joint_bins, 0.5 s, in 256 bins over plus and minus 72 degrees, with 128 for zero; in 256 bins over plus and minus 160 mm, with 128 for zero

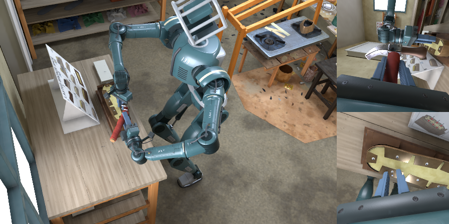R joints 96 12 -98 91 -85 83 48, 439 12 112, 1 0 -100, 50 -87 0, 18. L joints 88 61 -107 84 16 72 150, 482 193 251, -2 -99 14, 14 -14 -98, 30. Torso joints 353. Base. Camera 763 1140 1476, -30 -57 -77, -91 40 7

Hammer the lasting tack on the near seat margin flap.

134 128 134 127 134 135 124 112 128 128 128 128 128 128 128 0 128 128 128 128
